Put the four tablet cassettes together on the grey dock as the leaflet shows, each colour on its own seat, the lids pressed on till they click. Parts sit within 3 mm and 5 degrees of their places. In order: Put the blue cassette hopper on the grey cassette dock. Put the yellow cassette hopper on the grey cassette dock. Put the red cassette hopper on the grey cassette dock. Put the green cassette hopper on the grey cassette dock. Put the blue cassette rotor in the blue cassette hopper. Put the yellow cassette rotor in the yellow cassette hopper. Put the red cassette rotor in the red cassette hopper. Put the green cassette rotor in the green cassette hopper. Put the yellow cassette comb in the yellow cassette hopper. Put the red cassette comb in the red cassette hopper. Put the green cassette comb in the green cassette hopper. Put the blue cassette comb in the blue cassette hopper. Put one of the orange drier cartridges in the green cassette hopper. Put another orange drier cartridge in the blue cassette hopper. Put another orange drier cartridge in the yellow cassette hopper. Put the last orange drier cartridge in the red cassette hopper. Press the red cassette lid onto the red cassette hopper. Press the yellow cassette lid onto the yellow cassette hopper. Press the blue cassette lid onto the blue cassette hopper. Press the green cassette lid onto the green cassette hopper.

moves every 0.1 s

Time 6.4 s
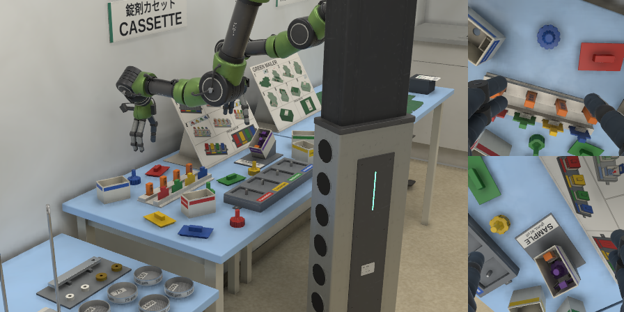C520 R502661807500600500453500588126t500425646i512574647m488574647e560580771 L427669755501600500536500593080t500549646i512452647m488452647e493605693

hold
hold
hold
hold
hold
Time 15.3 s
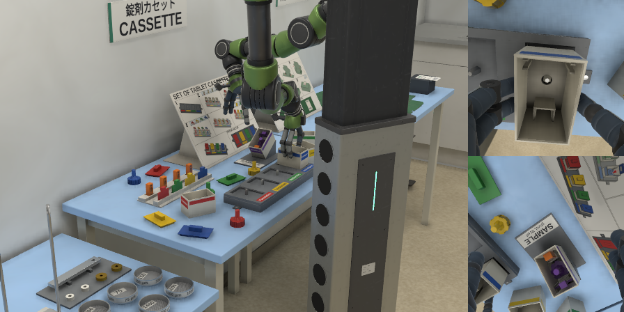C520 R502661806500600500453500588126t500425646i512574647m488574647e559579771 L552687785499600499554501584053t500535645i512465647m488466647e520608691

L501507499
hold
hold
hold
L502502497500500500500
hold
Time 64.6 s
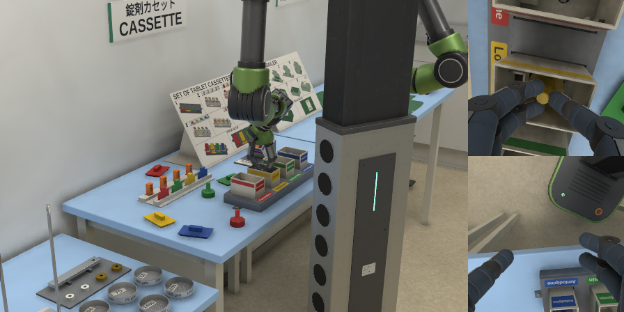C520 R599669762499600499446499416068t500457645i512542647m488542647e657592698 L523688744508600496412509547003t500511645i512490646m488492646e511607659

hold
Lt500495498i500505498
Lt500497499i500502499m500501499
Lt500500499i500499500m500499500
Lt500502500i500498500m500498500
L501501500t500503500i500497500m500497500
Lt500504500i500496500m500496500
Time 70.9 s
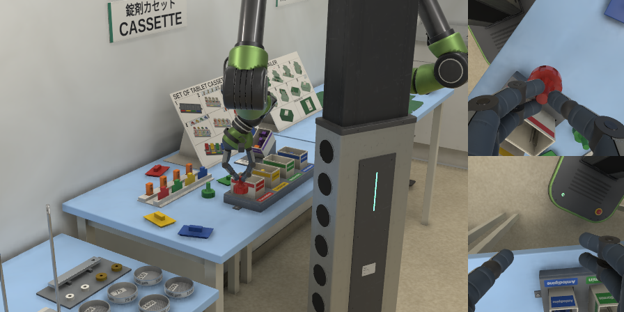C520 R599669761499600500446499416068t500457645i512542647m488542647e657592698 L505673699505600500400505497003t500510645i512490647m488489646e508588619

L511489567500516500500
L510496560500514500500i500506498
L507501544500511500500
L505504529500507500500
L502504514
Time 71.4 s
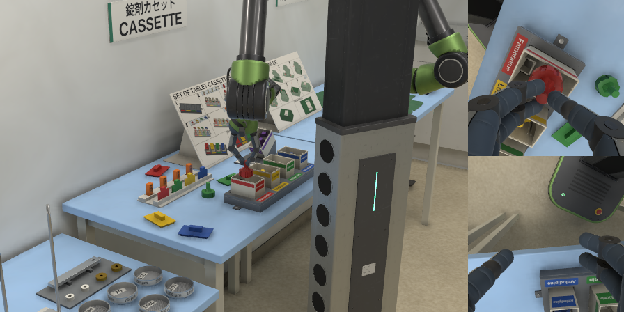C520 R599669762499600499446499416068t500457645i512542647m488542647e657592698 L509671721505600498401506515003t500510645i512490647m488490646e510599636

L501503506
hold
L500500501501500500500
L500500500
hold
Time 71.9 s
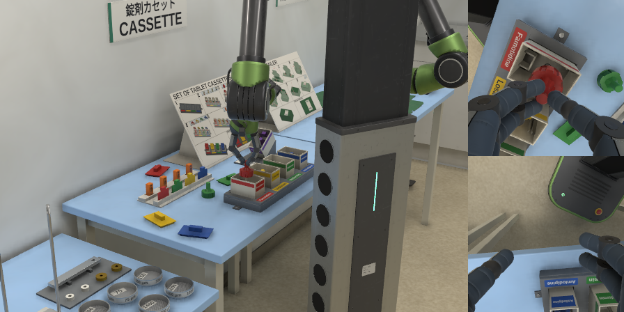C520 R599669762499600499446499416068t500457645i512542647m488542647e657592698 L509672723505600499402505517003t500510645i512490647m488490646e510600638

hold
hold
hold
L500500499
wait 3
L500500499499495498500
L500500499498491497500
L499502499498491497500
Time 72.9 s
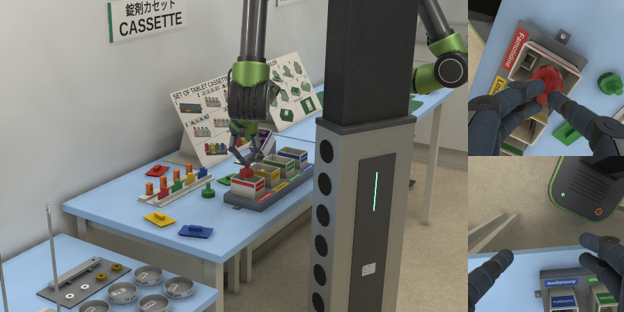C520 R599669762499600499446499416068t500457645i512542647m488542647e657592698 L509672723507600499401507513003t500510645i512490647m488490646e511600638

L500505500
L500513500
L500521500
L500527499
L499528499
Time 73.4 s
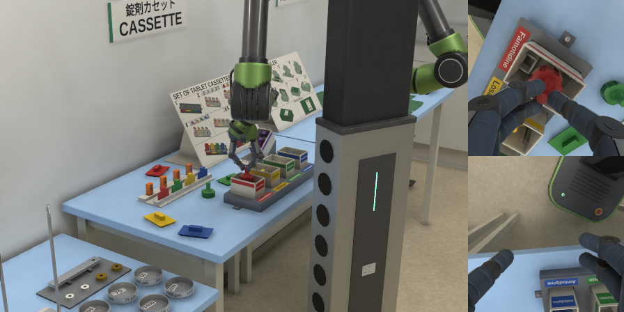C520 R599669762499600499446499416068t500457645i512542647m488542647e657592698 L509678723509600498401509508003t500510645i512490647m488490646e512601640

L500526500
L500521500
L500513500
hold
hold
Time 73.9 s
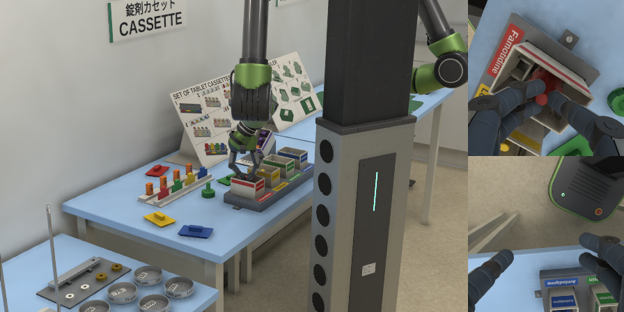C520 R599669762499600499446499416068t500457645i512542647m488542647e657592698 L509686723508600498401509508002t500509645i512491647m488490646e512602642

hold
L500499499
L500496499500502500500
L500496500500514500500
L500497501500526500500
L500502501500525500500
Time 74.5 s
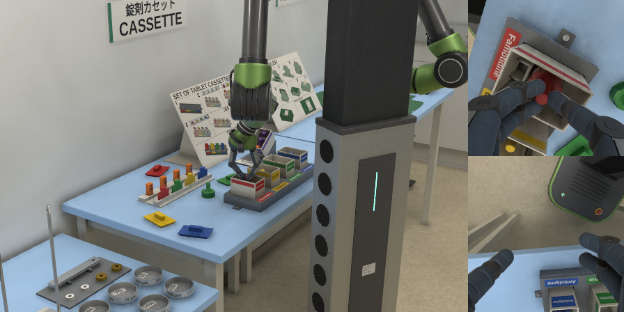C520 R599669762499600499446499416068t500457645i512542647m488542647e657592698 L509685723508600497403509521002t500510645i512491647m488490646e512601640

L500506500
L500506500
Lt500496499m500504498
hold
hold
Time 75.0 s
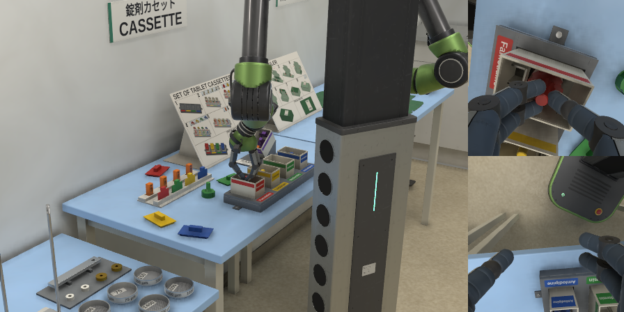C520 R599669762499600499446499416068t500457645i512542647m488542647e657592698 L509686723508600496406509534002t500510645i512491647m488490646e512601639

L500499499
L500497499500502500500t500495498i500504499m500502500
L501496500500514500500
L501497501500526500500t500496499i500503499
L501502501500524500500
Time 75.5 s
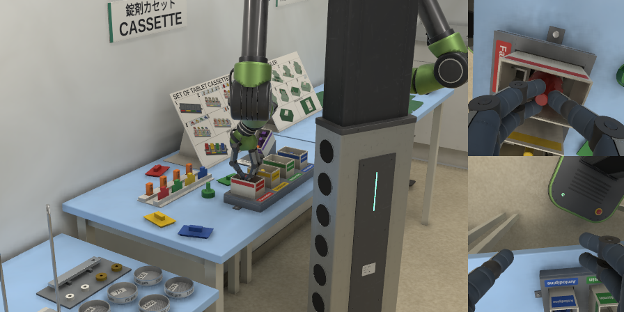C520 R599669762499600499446499416068t500457645i512542647m488542647e657592698 L510685723507600494412509546003t500510645i512491647m488489647e512600637

L500506500
L500506500
hold
Lt500496498
L499503500500500500500
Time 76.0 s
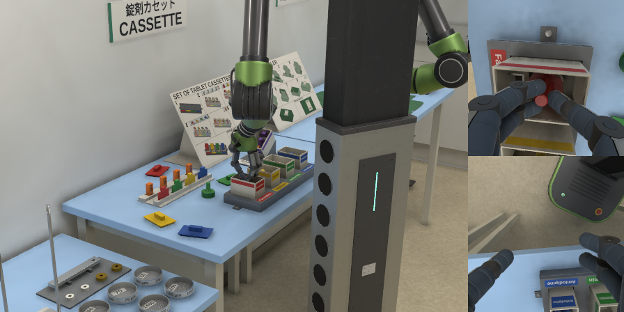C520 R599669762499600499446499416068t500457645i512542647m488542647e657592698 L510686723506600494418509556002t500509646i512491647m488489647e512599637

Lt500495497i500504498m500503498
Lt500495498
Lt500496498
L500500499t500496499m500504499
L500497499
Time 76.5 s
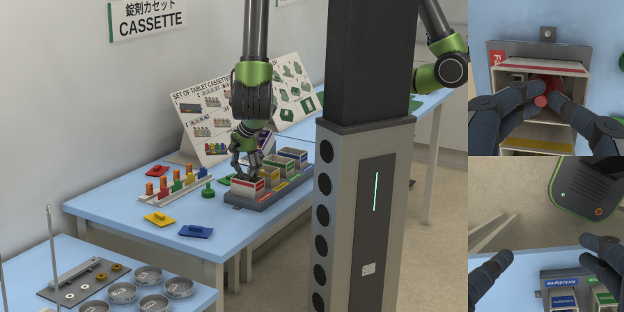C520 R599669762499600499446499416068t500457645i512542647m488542647e657592698 L510686723506600494418509557002t500509645i512491646m488489646e513599637

L500495500500508500500
L501496501500522500500
L501499501500526500500t500496499m500503499
L501504500500519500500t500497499i500503499m500502499
L500507500
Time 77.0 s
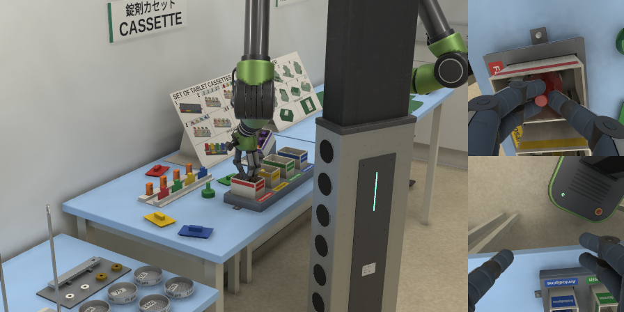C520 R599669762499600499446499416068t500457645i512542647m488542647e657592698 L510686723504600492434509575003t500510645i512491646m488489646e514598634

L500509500
L500508501
hold
hold
hold
